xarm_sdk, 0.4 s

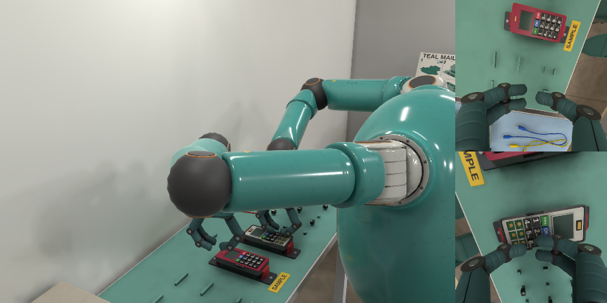R 322 -19 839, 1 1 -100, 99 -12 0, 12, tips 0 -15 130, 12 14 131, -12 13 130. L 347 249 940, -1 0 -100, -99 -14 1, 12, tips 0 15 130, 12 -14 130, -12 -14 130. Base. Camera -147 1015 1555, 48 -79 -39, -86 -51 -2
right.set_servo_cartesian([321.9, -19.2, 839.2, 179.8, -0.6, 82.9])
right.set_gripper_position(78)
right.move_thumb(0.0, -14.9, 129.5)
right.move_index(11.5, 14.4, 131.3)
right.move_middle(-11.5, 13.2, 130.3)
left.set_servo_cartesian([347.4, 249.1, 940.5, 179.6, 0.0, -82.0])
left.set_gripper_position(80)
left.move_thumb(0.0, 15.1, 129.6)
left.move_index(11.5, -13.9, 130.4)
left.move_middle(-11.5, -14.0, 130.3)
base.move(0.0, 0.0, 0.0)

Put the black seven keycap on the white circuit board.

right.set_servo_cartesian([314.7, -54.5, 850.4, 179.7, -0.6, 70.5])
right.set_gripper_position(79)
right.move_thumb(0.0, -14.7, 129.5)
right.move_index(11.5, 14.4, 130.3)
right.move_middle(-11.5, 13.6, 130.5)
left.set_gripper_position(77)
left.move_thumb(0.0, 15.9, 129.7)
left.move_index(11.5, -14.4, 130.5)
left.move_middle(-11.5, -13.5, 130.2)
